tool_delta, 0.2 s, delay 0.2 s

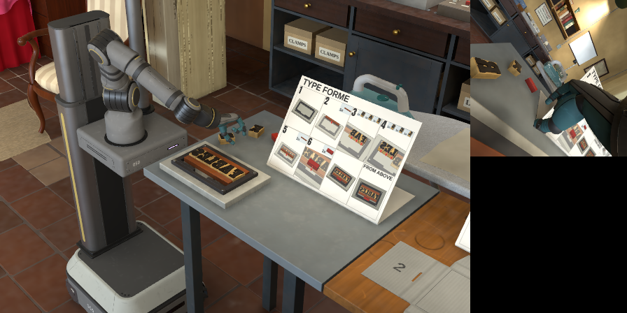R 7 952 1616, 39 92 5, 75 -35 56, 22, tips 13 16 104, 13 63 105, 5 36 62. Base. Camera 1044, 0 53 84, 100 0 0

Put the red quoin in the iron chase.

R525596534516481513501t500500500i500500500m500500500 B500500500
